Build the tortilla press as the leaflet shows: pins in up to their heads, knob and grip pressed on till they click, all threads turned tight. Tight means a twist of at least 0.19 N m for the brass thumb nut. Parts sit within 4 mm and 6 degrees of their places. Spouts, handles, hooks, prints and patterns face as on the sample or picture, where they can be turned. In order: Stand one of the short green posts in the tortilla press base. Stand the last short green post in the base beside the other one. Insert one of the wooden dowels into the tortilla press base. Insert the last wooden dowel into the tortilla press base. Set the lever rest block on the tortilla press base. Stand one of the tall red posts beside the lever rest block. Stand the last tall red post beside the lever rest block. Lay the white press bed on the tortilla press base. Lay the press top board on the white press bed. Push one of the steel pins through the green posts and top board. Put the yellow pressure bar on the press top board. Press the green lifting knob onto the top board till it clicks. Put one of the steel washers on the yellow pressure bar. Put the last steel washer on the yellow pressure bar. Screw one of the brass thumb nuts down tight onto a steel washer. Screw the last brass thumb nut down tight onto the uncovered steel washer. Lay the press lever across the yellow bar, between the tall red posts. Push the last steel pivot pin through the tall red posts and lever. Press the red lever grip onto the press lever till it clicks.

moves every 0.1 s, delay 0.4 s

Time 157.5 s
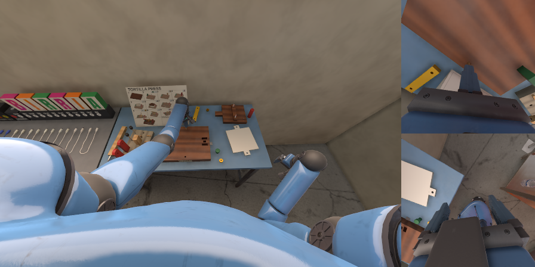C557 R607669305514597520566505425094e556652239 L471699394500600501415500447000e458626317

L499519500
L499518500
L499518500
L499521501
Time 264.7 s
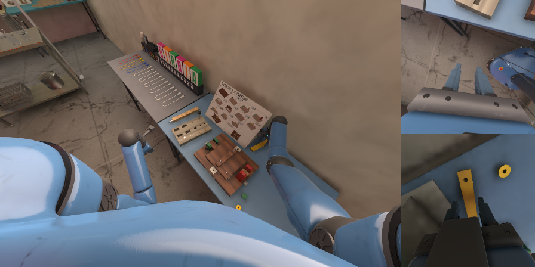C557 R608706363500600500546500411045e578629291 L424672335498597526570520431034e448652252

R500513498500501500500
R500524497
R501522498
R501514500
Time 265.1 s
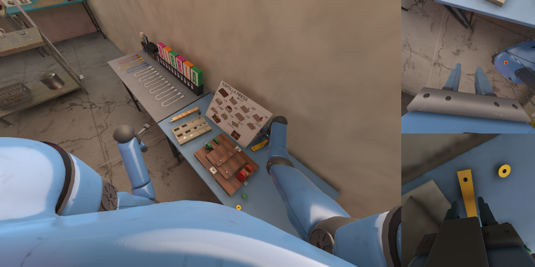C557 R608706363500600500546500411045e578629291 L418670334492597523569522431034e446652255

R500506500
hold
hold
R500500500500500500460
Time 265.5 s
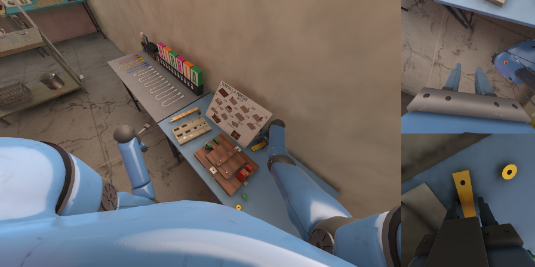C557 R609714362500600500545500411045e579627293 L418670334492597523569522431034e446652256

R500500500500500500460
R500500500500500500460
R500500500
R500499500500500500468
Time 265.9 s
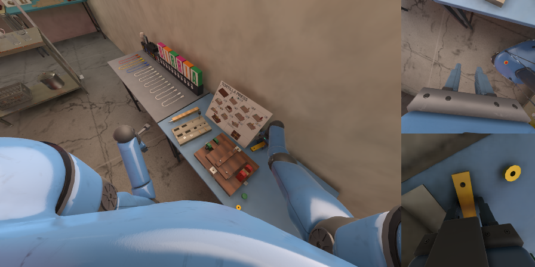C557 R608716362500600500545500411045e579626294 L418670334492597523569522431034e446652256

hold
hold
hold
hold
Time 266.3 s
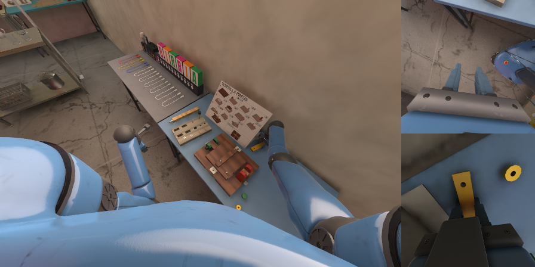C557 R608716362500600500545500411029e579626294 L418670334492597523569522431034e446652256

hold
R500494500
R500487500
R497476495500495500500
R494466490500489500500
R491459487500485500500
R489455486500484500500
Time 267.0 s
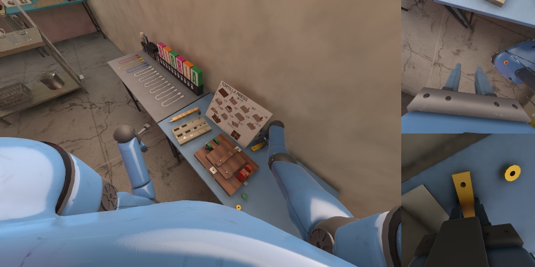C557 R608715362500600500545500411029e579627294 L418670334492597523569522431034e446652255

R487454485499483500500
R486455485499483500500
R487461487499485500500
R489468489499488501500
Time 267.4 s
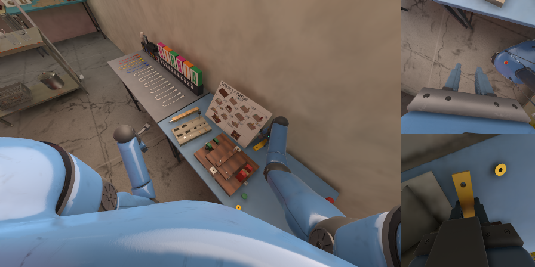C557 R606701359500600501558500418029e575635285 L418670334492597523569522431034e446652256

R493480492499493501500
R498493497500497500500
hold
R500500500
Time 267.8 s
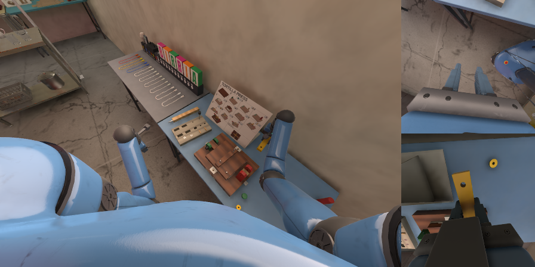C557 R601681353501600501576500435029e571639279 L418670334492597523569522431034e446652256

hold
B500503500
B499508497
B499514493
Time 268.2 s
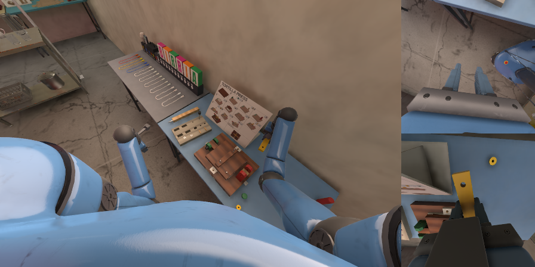C557 R599677351500600500580500440029e571640279 L418670334492597523569522431034e446652256

B499521490
B499528487
B499534484
B499539481
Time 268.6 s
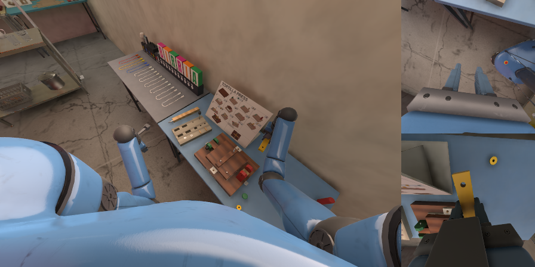C557 R598677350500600500580500440029e570640278 L418670334492597523569522431034e445652256

B499543479
B498547478
B498551476
B499554474
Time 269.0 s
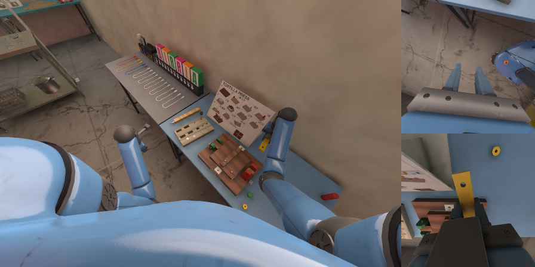C557 R598677351500600501580500440029e570640279 L418670334492597523569522431034e446652256

B499555473
B498557473
B498558472
B499557472
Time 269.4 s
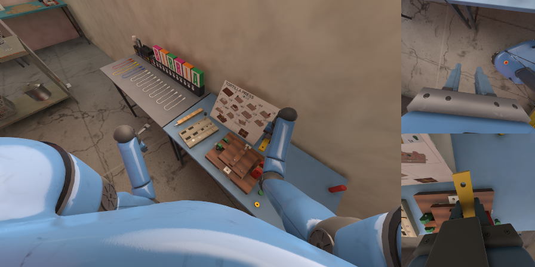C557 R598677350500600500580500440029e570640278 L418670334492597523569522431034e446652256

B499555473
B499553475
B499551476
B499547477
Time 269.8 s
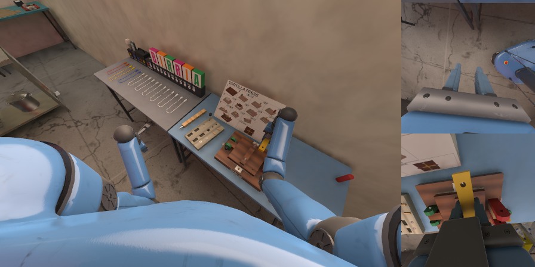C557 R599677350500600500580500440029e571640278 L418670334492597523569522431034e446652256

B498543479
B498538482
B499533484
B499527487
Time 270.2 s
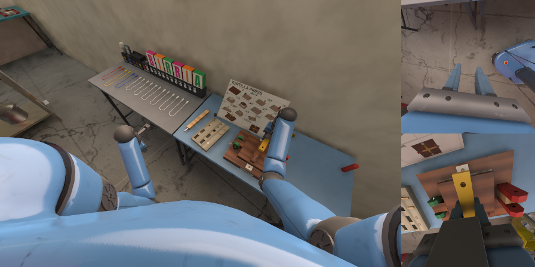C557 R599676351500600501580500440029e571640279 L418670334492597523569522431034e447652256

B499521490
B499515493
B500508496
hold
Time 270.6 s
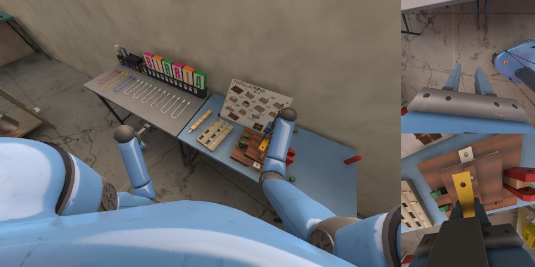C557 R599676351500600501580500440029e572640279 L418670334493597523569521431034e447652256

hold
hold
hold
hold
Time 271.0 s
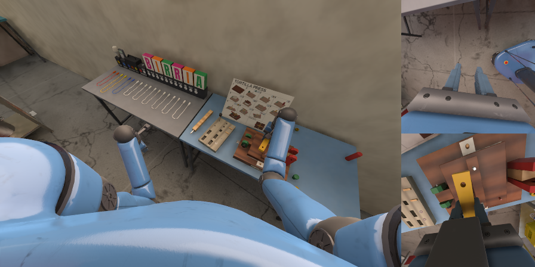C557 R599676350500600500580500440029e571640278 L418670334493597523569521431034e447652255

hold
R508505498500496500500
R518512497500493500500
R519516497500492500500
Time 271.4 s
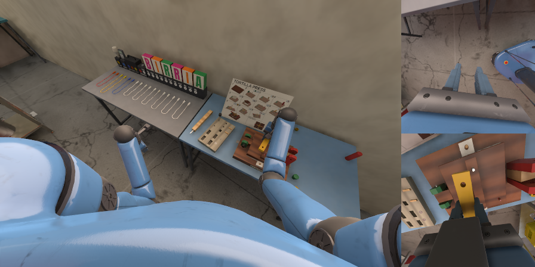C557 R598677350500600500580500440029e570640278 L418670334492597523569522431034e446652256

R516516497500492500500
R509510498
hold
hold
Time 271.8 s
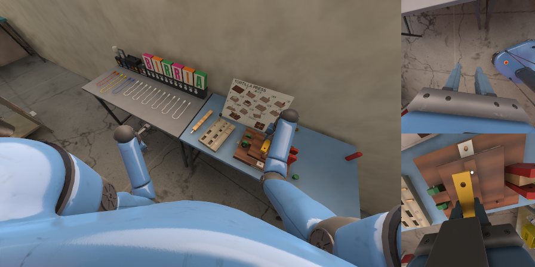C557 R603679350500600500583500445029e573640278 L418670334492597523569522431034e447652256

hold
hold
R501501499499500500500
R502502498
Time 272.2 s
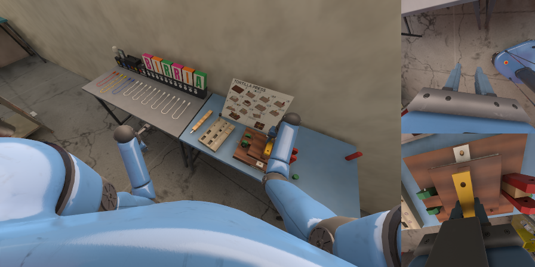C557 R607684349500600500587500451029e573640278 L418670334492597523569522431034e446652256

R502503499500501500500
R501504499
R499505499
R499505500
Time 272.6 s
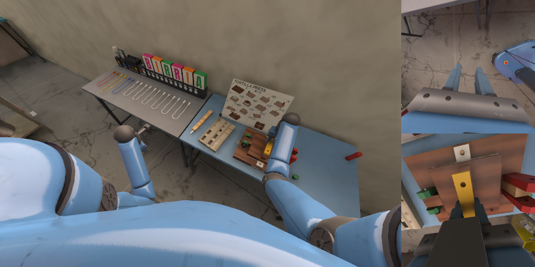C557 R607684349500600500587500451029e574640278 L418670334492597523569522431034e446652256

R500505500
R500505500
R500505500
R500505500
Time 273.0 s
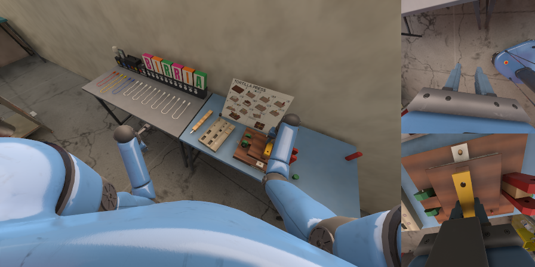C557 R607686349500600500586500450029e574640277 L418670334492597523569522431034e446652256

R500505500
R499505499
R499505499
R500505500
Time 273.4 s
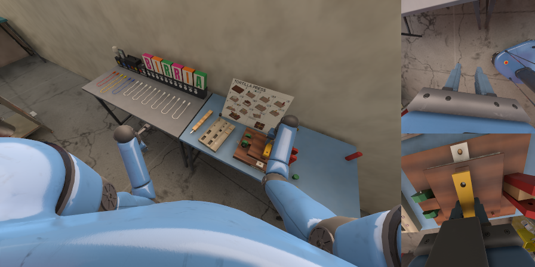C557 R607689349500600500586500450029e573640277 L418670334492597523569522431034e446652256

R500505500
R500504500
R500505500
R500505500
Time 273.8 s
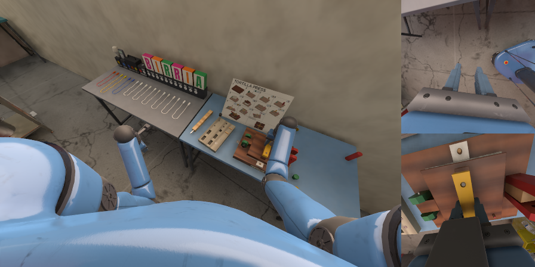C557 R607691349500600500586500450029e573640277 L418670334492597523569522431034e446652256

R500505499
R500507499
R500500500
hold
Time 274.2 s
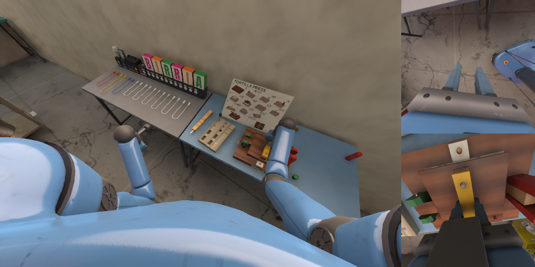C557 R607693349500600500586500450029e573640277 L418670334492597523569522431034e446652256

hold
hold
hold
hold
